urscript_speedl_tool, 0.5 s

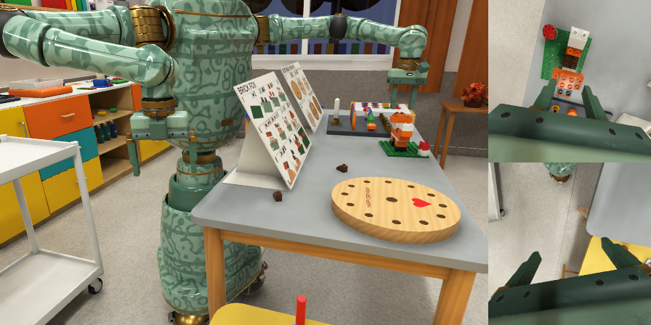R -175 258 659, 0 100 1, 99 0 12, 110. L 535 216 1109, -2 100 0, -99 -2 16, 47. Base. Camera 1110, -1 35 94, 100 1 0

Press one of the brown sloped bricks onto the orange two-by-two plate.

speedl(in_tool([0.000, 0.000, 0.000, 0.00, 0.00, 0.00]), a=5) # right
rq_move(0) # right
speedl(in_tool([0.113, 0.102, 0.015, 0.02, 0.01, -1.02]), a=5) # left
rq_move(145) # left
set_base([0.000, 0.000, 0.000])
